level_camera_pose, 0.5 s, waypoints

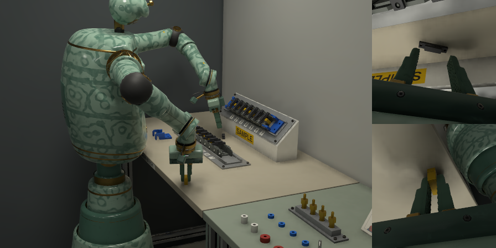R -2 704 1769, 0 97 26, -100 1 -6, 11. L 143 664 2296, 24 97 0, 4 -1 100, 45. Base. Camera 727, 0 28 96, 100 0 0
R500676692500597526400501494011 L536666824524597500504499600045 B500500500

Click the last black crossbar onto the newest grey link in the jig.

R500665692500597526400501494000
